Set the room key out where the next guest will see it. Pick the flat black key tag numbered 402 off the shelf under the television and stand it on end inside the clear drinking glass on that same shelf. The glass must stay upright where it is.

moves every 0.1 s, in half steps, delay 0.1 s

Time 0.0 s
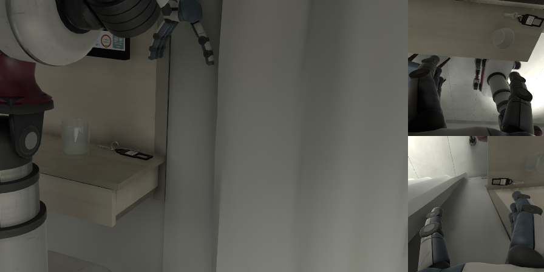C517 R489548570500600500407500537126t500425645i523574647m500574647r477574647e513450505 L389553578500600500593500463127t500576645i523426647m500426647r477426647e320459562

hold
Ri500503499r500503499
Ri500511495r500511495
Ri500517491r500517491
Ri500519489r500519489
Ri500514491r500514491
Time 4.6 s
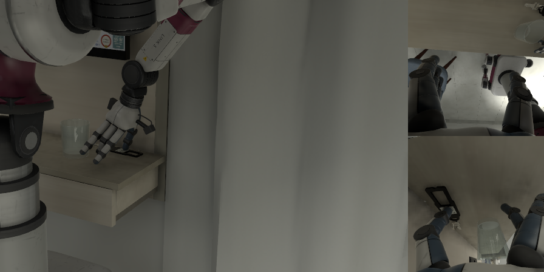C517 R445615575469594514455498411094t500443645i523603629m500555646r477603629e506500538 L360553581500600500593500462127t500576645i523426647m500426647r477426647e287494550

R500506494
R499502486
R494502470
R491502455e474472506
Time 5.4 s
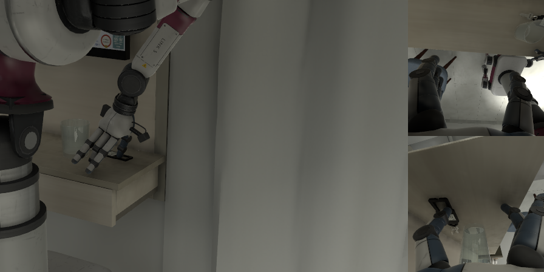C517 R443617564469594514455498411096t500442645i523603629m500555646r477603629e503497538 L360553581500600500593500462127t500576645i523426647m500426647r477426647e287494550

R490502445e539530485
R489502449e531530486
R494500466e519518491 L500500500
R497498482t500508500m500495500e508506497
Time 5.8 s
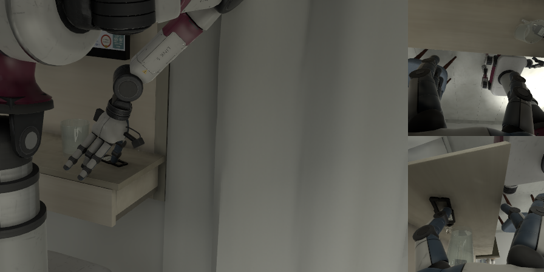C517 R441617551469594514455498411096t500442645i523603629m500555646r477603629e512503535 L360553581500600500593500462127t500576645i523426647m500426647r477426647e287494550

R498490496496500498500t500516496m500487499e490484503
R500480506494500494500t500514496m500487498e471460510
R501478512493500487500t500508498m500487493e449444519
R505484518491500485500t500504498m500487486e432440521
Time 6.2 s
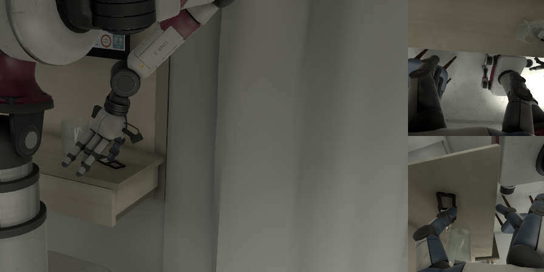C517 R441615551471595512455498411074t500454643i523603629m500546646r477603629e511500535 L360553581500600500593500462127t500576645i523426647m500426647r477426647e287493550

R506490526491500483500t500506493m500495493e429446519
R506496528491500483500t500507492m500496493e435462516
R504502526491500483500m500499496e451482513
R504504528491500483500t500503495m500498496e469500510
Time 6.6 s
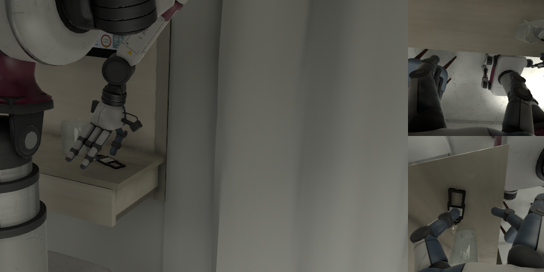C517 R442612556484598506454497411055t500462636i523603629m500534635r477603629e496490539 L360553581500600500593500462127t500576645i523426647m500426647r477426647e287494550

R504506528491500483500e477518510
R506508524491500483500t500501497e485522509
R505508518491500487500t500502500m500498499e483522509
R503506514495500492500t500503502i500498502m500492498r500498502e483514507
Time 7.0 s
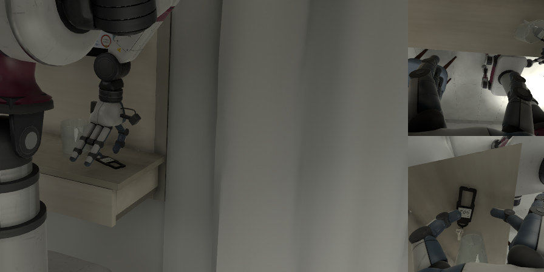C517 R444614561495600499454497411051t500465631i523603629m500533632r477603629e491492541 L360553581500600500593500462127t500576645i523426647m500426647r477426647e287494550

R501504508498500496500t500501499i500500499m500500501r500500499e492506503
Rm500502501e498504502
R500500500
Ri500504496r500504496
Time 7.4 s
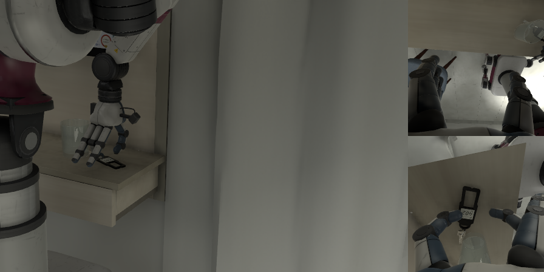C517 R444615563498600497454496411047t500466630i523600632m500531632r477600632e490494542 L360553581500600500593500462127t500576645i523426647m500426647r477426647e287494550

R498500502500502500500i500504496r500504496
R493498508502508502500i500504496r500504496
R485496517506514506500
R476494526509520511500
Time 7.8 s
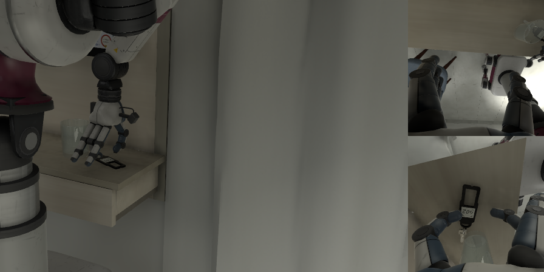C517 R443614564497600498451497413049t500466630i523599632m500532632r477599632e489494542 L360553581500600500593500462127t500576645i523426647m500426647r477426647e287494550

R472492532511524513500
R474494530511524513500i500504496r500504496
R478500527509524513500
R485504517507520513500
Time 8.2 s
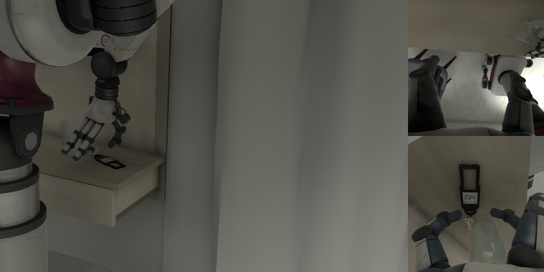C517 R437613570488599507437498423049t500466630i523599633m500533632r477599633e488493542 L360553581500600500593500462127t500576645i523426647m500426647r477426647e287494550

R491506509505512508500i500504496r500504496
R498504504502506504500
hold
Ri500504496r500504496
